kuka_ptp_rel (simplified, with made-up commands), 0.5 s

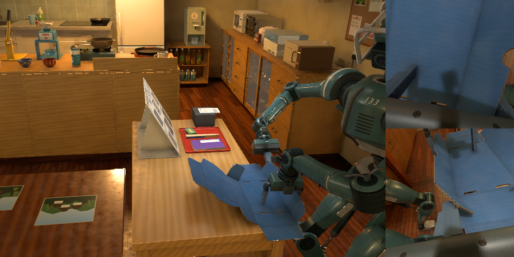R joints 36 69 -65 112 -56 45 -82, 352 -155 121, 0 85 -53, 100 0 0, 0. L joints 71 33 -93 110 -108 70 -13, 391 50 94, 3 -22 -98, -100 1 -3, 110. Torso joints 354. Base. Camera 881 1077 847, -14 -91 -40, -99 14 3

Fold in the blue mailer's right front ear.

R: PTP_REL {A1 6.24, A2 -9.44, A3 -2.64, A4 -0.74, A5 -9.71, A6 -1.59, A7 13.46}
R: GRIP(0.2)
